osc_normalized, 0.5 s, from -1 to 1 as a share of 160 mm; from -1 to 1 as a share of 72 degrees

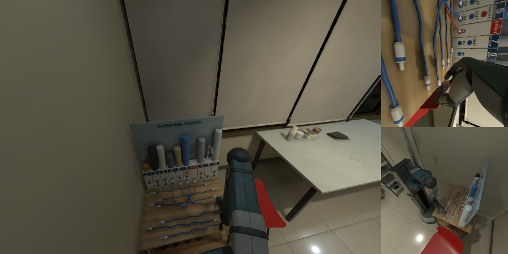R 432 -167 843, 19 -61 -77, 94 35 -5, 12, tips 18 28 107, 18 66 108, 7 44 74. Camera 27 156 1775, 83 -16 -54, -19 -98 0

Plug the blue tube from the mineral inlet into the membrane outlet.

[0.241, -0.171, -0.155, 0.054, -0.055, -0.092, 0.76, 0.000, 0.000, 0.000, 0.000, 0.000, 0.000, 0.000, 0.000, 0.000]
